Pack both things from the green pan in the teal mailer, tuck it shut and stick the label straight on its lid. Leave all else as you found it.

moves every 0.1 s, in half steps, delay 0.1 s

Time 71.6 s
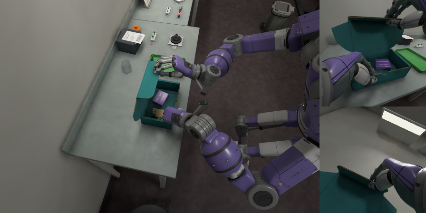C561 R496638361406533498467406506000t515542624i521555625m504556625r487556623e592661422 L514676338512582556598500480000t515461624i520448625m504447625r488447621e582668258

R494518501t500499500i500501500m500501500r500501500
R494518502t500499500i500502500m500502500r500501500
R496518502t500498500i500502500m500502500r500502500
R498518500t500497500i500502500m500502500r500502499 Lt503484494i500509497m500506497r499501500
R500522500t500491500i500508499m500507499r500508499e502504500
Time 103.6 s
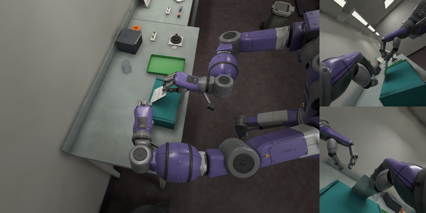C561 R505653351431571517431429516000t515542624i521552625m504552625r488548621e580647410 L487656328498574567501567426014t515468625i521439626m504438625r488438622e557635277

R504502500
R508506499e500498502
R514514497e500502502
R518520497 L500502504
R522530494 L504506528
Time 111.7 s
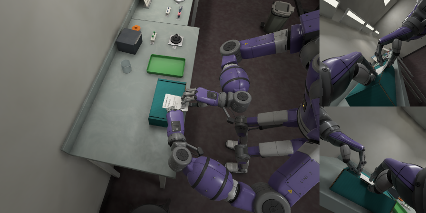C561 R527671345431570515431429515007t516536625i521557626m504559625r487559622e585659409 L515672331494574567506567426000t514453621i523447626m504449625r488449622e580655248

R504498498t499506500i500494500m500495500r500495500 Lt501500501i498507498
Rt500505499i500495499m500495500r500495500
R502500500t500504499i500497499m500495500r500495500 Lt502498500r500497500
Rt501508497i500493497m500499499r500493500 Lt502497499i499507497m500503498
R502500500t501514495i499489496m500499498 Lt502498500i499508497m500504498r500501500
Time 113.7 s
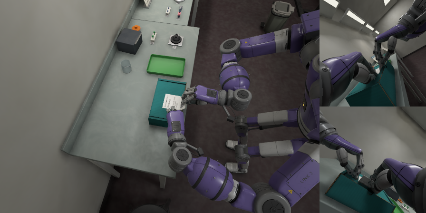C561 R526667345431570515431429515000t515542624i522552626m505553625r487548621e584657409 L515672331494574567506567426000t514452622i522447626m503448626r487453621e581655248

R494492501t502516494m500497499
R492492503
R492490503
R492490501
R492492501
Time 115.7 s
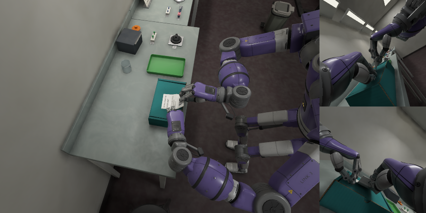C561 R523663345431570515431429515000t515542624i522552626m504554625r488547621e583655409 L515671331494574567506567426000t514453623i522447626m504449626r487450621e581655248

R494490501 Lt502495497i500506497m500503498r500499500
R486472503 Lt501504499i500499499m499497499r500495500
R478458504 Lt500513502i500489502m499490501r500491500
R474452506 Lt500517502i500489501m499489501r500491500
R471452508e488470505 L500492498m500492501r500492501
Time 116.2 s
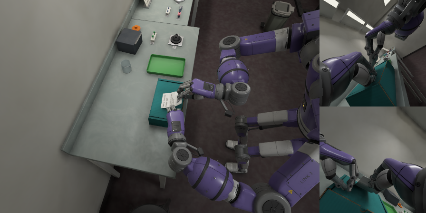C561 R519655346431570515431429515000t515542624i522552626m504554625r488547621e581651409 L515671331494574567505567426002t514457621i522440627m503441626r487443621e581654248

R465456511500498500500e489468509 L498482494t500515503i500497499
R457460516e491470513 L483470489498500498500t501514504i500500499
R452466520500496500500 L457460488i499501499
R454468520 L435454487t500500501
R455472520500496500500 L421456487t500496500
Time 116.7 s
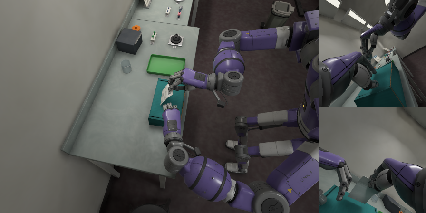C561 R510646349431571514431429514000t515542624i522552626m504554625r488547621e579645411 L509664329495575566506567426021t515474625i522438626m503438626r487438622e578652249

R467480515 L421462487t500494499i500501499m501501499
R483490507 L433470490i500501500
Rt504514495i497488495m500495498 L453478494
R500500500 L478490496
L492498499500500500500
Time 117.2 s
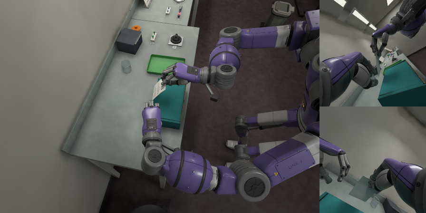C561 R504642352431571513430429513000t515542624i521552626m504554625r488547621e579643412 L493656326495574567506567426014t515468624i521439626m504439625r487438622e565644263

hold
L500500500
hold
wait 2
R502500498
hold
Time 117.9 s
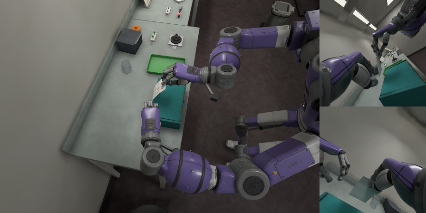C561 R504642352430571513431429513000t515542624i520552626m504554625r488547621e579643413 L493656326495574567506567426014t515468624i521439626m504439625r487438622e564644264

hold
hold
R506520499494504501500
R510538497490508501500e505522494
R512544497
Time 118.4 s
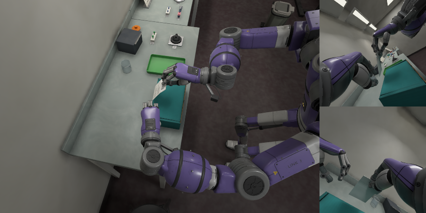C561 R505644352430571513431429514000t515542624i520552626m504554625r488547621e579644412 L493656326495574567506567426014t515468624i521439626m504439625r487438622e564644264

R512538499
R516530499
R522522496
R516512497t504516494i500489496m500497498
R508506499
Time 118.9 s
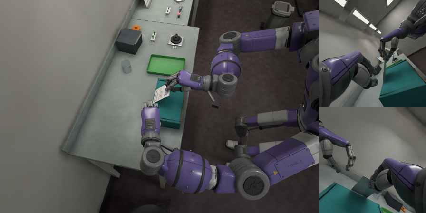C561 R509653351431571513431430518000t515541625i520552626m504553625r488547621e581649412 L493656326495574567506567426014t515468624i521439626m504439625r487438622e564644264

hold
Rt503515494
hold
hold
R504502498
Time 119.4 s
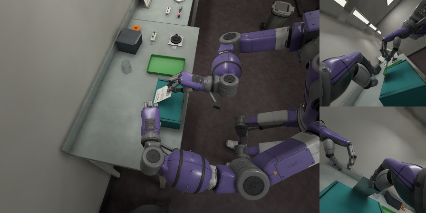C561 R510653351431571513431430518000t515542624i520552626m504554624r488547621e582650412 L493656326495574567506567426014t515468624i521439626m504439625r487438622e564644264

R508508497
R512516497
R514524499e504508502 L501502506
R516530497 L504506530
R514532497 L507512556e499510510
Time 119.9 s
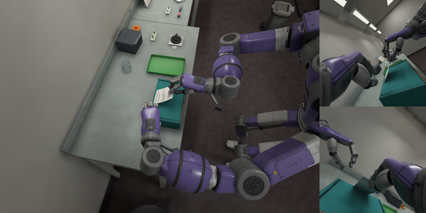C561 R512656350431571513431430518000t515542624i520552626m504554624r488547621e582651412 L493656327495574567506567426014t515468624i521439626m504439625r487438622e564644264

R516536497 L508516576e498512518
R516536499 L509518586e494516527
R514532499 L509520590e495518533
R510528499 L509520586e495518535
R504518500 L507526564e498516528
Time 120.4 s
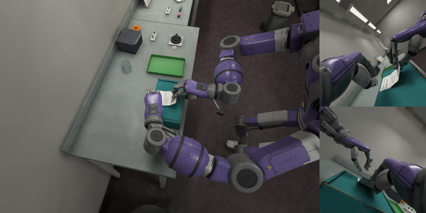C561 R516666350431571513431430518000t515542624i520552626m504554624r488547621e585657412 L495661347495574567506567426014t515468624i521439626m504439625r487438622e562648271

R504512500 L505534542
R502510500t502514495i500488495 L502532518
L501524506
L500520500
L500518500
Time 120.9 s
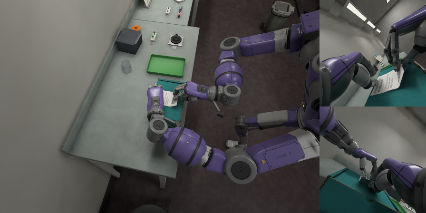C561 R517668349431571513431429518000t516541624i522551626m504553624r488548621e585657412 L496667355495574567506567426013t515467624i521439626m504439625r487438622e563651275

L500516500
Rt500515495m500498500r501498499 Lt499504502
Lt499507502
Lt499509503
R498502500t500511496i498491497m500499500r500498499 Lt499510503
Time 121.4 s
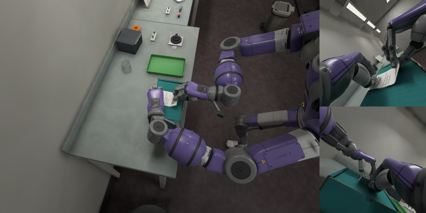C561 R517668349431571513431429518000t516542625i522552626m504553624r488548621e585657412 L496669355495574567506567426008t516461623i521439626m504439625r487438622e563652275

Rt500504499i499497499r500499500 Lt499512503
Rt500499500i500501500m500501500r500501500 Lt499513503
Rt500499500 Lt499514503
Rt500499500i501506501m500503500r500502500 Lt499515503
Rt500499499i501505500m500503500r500503500
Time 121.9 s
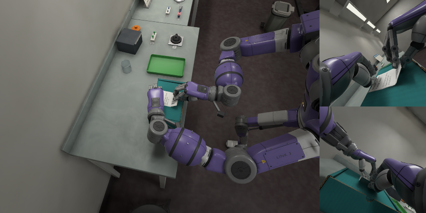C561 R517668349431571513431430518000t516539625i522551626m504554625r488549621e585657412 L496668355495574567506567426009t516463624i521439626m504439625r487438622e563652275

Rt500495499i501510500m500506500r500508500 Lt498516502
Rt500489499i500515499m500510500r500513501 Lt498517502
Rt499488499i499513500m500508501r500511500 Lt498518502
Rt499490499i499507500m500504501r500508500 Lt498518503
Rr500504500 Lt498518503
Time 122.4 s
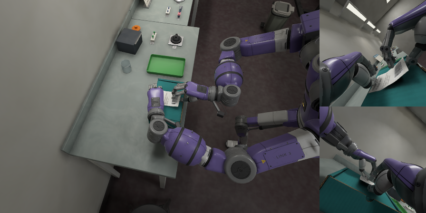C561 R517668350431571513431430518018t516531624i522564626m504564625r488561622e585657412 L496668355495574567506567426011t516465623i521439626m504439625r487438622e563652275

Ri499498499
Rt499498500 Lt498518503
Rt499500501 Lt498519503
Rt499501501
hold
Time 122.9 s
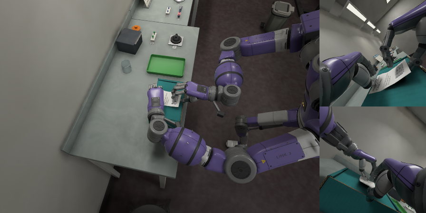C561 R517668349431571513431430518023t515526623i521564625m504564626r488565622e585657412 L496668355495574567506567426012t515466623i521439626m504439625r487438622e563652275

Rt500501501 Lt498520503
Rt500501501
Rt500502501
Lt498520503
R496502500t500501500 Lt498521503
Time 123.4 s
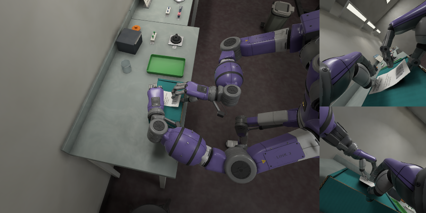C561 R517668349431571513431430518021t515528625i521564625m504564626r488565622e585657412 L496668355495574567506568426012t515466624i521439626m504439625r487438622e563652275

hold
hold
hold
R510496497 Lt497522502
R524492496
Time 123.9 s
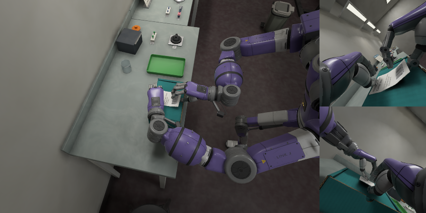C561 R517668349431571513431430518020t515529625i521564625m504564626r488565622e585657412 L496668355495574567506568427013t515466625i521439626m504439625r487438622e563652275

R536494493
R542498493e502504498
R545500490e502504496
R545502490e503506494
R541510487504496500500 Lt497522501
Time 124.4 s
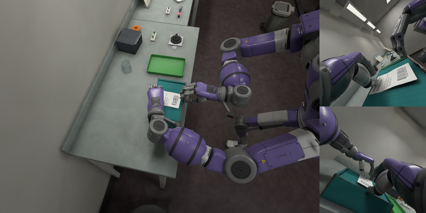C561 R527666348430571512431429518020t515529625i521564625m504564626r488565622e586659412 L496668355495574567506568427013t515467625i521439626m504439625r487438622e563652275

R535516485508494499500
R521514488506494498500
R509506493
hold
R498502500502500500500
